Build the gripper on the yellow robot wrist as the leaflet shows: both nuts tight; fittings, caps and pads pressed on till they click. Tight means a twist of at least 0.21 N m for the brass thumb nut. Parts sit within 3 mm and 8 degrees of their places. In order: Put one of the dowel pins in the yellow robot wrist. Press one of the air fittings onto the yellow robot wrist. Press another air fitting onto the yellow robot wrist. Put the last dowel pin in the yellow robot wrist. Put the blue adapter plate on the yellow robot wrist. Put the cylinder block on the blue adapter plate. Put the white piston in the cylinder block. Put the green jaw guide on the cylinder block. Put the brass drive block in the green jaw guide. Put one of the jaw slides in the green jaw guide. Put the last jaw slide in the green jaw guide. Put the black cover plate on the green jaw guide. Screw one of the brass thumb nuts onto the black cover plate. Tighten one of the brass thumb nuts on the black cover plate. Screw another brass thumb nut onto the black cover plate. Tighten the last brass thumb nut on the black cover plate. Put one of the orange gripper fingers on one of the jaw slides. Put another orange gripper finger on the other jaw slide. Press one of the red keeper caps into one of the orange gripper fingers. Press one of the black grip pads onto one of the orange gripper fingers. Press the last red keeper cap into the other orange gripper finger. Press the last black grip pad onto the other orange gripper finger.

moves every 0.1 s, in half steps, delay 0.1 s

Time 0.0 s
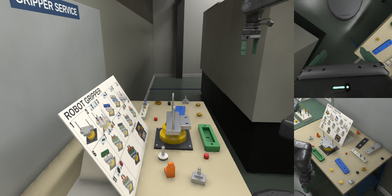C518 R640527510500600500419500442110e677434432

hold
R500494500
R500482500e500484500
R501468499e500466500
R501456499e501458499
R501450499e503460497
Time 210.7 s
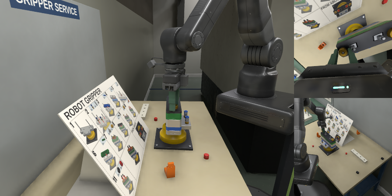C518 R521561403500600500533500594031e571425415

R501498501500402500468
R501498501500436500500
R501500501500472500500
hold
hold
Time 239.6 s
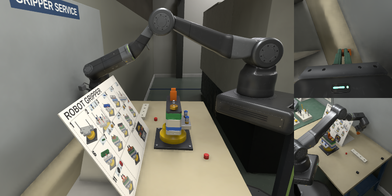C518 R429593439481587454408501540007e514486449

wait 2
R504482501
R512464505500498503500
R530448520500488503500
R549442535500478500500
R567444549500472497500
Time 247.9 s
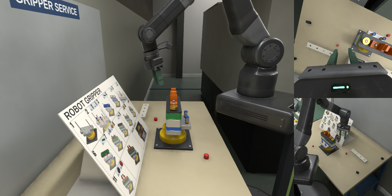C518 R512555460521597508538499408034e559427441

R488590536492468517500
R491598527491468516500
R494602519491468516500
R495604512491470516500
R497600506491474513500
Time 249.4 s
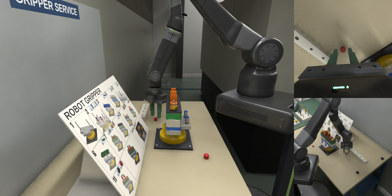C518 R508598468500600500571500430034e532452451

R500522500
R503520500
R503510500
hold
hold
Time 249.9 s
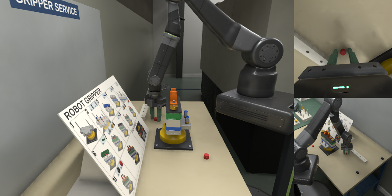C518 R507603468500600500571500430034e529456451

R503500500500500500466
hold
hold
hold
hold
hold
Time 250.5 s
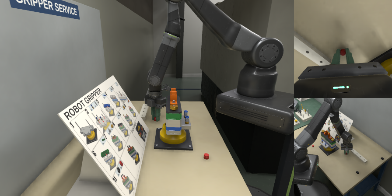C518 R507603468500600500571500430017e529456451

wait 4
R501482499
R501462499500498500500
R503438497500494500500
R505420494500488500500
R509406487500482500500
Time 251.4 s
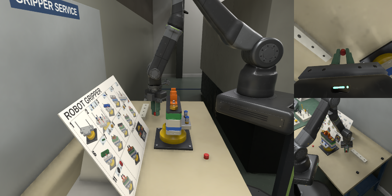C518 R507593468500600500574500432017e534450450

R512402478500476500500
R516404468500472500500
R521408460499470499500
R527412451499470499500
R529420442500470500500
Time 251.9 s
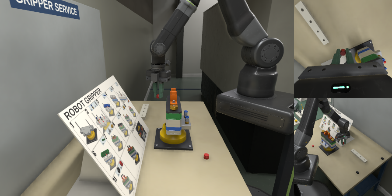C518 R511567460500600500588500453017e554430445

R532428434500470500500
R534434428500470500500
R537440425499472499500
R537450425499474499500
R532482437499480499500
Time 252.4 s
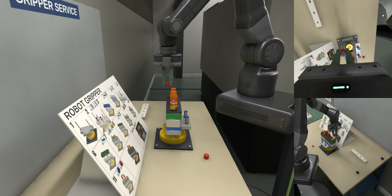C518 R521548440499600500598501479017e577418437

R522516453499488499500
R510534474500494500500
R504536493
R501522501
R502506504
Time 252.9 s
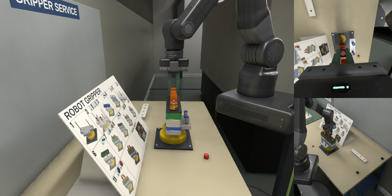C518 R524553431500600501599500488017e578418432

R503500503
hold
hold
R500504500
R500508500
R501510501
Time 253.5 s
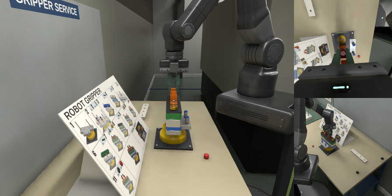C518 R525554431500600500599500488017e576419431

R501510501
R501510501
R501510501
R501508501
R501502501
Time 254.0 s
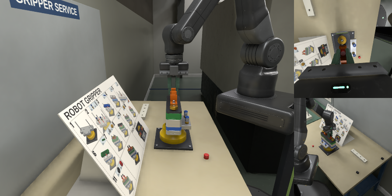C518 R524557431500600500599500488017e574420430

hold
hold
R501506501
R501514501
R501518501
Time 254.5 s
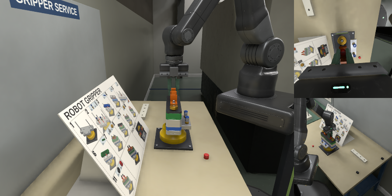C518 R524558431500600500599500488017e573420430

R501522501
R501524501
R501520501499500499500
hold
hold
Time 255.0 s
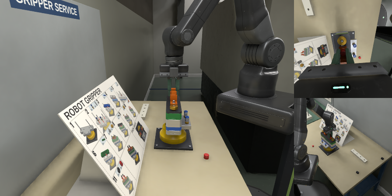C518 R524558431500600500599500488017e572421430

R501510501
R501502501500500500511
hold
R501500501
hold
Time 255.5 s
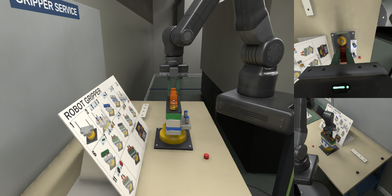C518 R524558431500600500599500488027e573421430

R503498500
R503484500
R500470506
R485466530
R469472556500498500500
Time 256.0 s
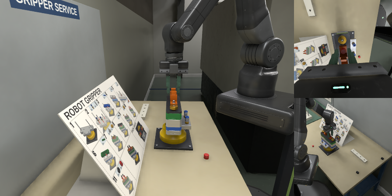C518 R524554433500600500599500488028e575419431

R457492575
R451512585500498500503
R449524589500496500500
R452528589
R452528589501496501500
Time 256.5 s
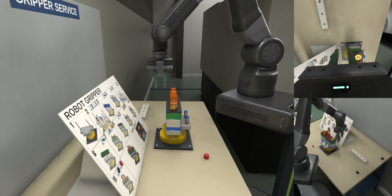C518 R511555454500600499600500490031e567422441

R451528588501496501500
R451530588501496501500
R452530587501496501500
R452528587501496501500
R452528587501496501500
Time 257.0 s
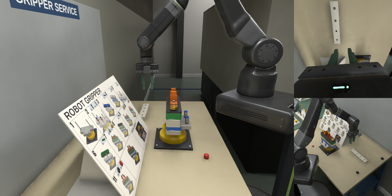C518 R497564479500600499600500494031e552432453

R452528587501496501500
R451528585501496501500
R452528587500496500500
R452528587500496500500
R452528587501496501500
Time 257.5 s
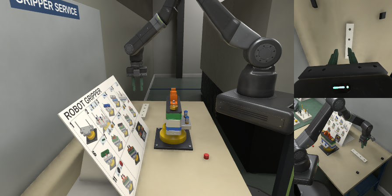C518 R483572503500600499600500498031e540446468

R452528587
R453528585501498501500
R452530584501496501500
R453536582501496501500
R455542581
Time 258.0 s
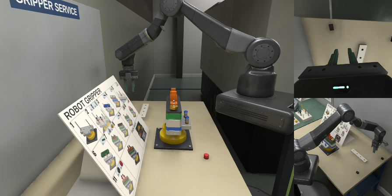C518 R469581527500600500600500502031e531465482

R460550572501498501500
R468556561501496501500
R480552536
R492542517
R497522506
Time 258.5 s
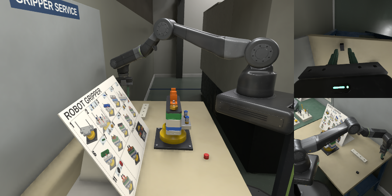C518 R460595543501600500600499504031e524491492

hold
hold
hold
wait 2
R504496498
hold
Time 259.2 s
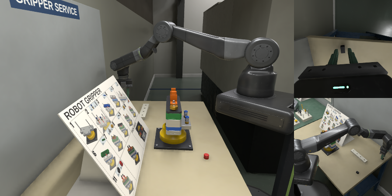C518 R459597543500600500600500504031e523494493

hold
hold
R501510499
R500522500499500501500
R500526500
R503522500
